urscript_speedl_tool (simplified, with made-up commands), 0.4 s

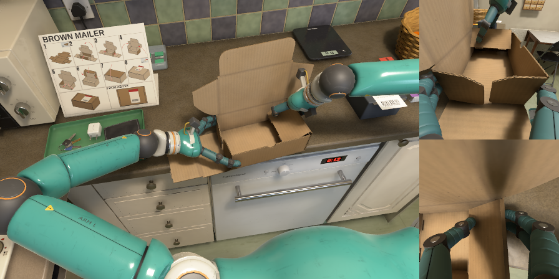R 195 610 573, -25 86 44, 95 14 27, 48, tips 0 -31 145, 12 32 147, -12 35 146. L 17 623 483, 89 35 28, 30 1 -95, 126, tips 0 81 141, 12 -84 139, -12 -83 140. Base. Camera 1617, -4 79 62, 100 5 0

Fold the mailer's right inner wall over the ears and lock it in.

right: speedl(in_tool([-0.010, 0.012, 0.018, -0.14, -0.01, -0.08]), a=5)
right: rq_move(255)
right: set_thumb([0.000, 0.058, -0.020])
right: set_index([0.000, -0.061, -0.019])
right: set_middle([0.000, -0.060, -0.016])
left: speedl(in_tool([0.000, 0.000, 0.000, 0.00, 0.00, 0.00]), a=5)
left: rq_move(0)
left: set_thumb([0.000, -0.002, 0.002])
left: set_index([0.000, 0.000, 0.000])
left: set_middle([0.000, 0.000, 0.000])
set_base([0.000, 0.000, 0.000])
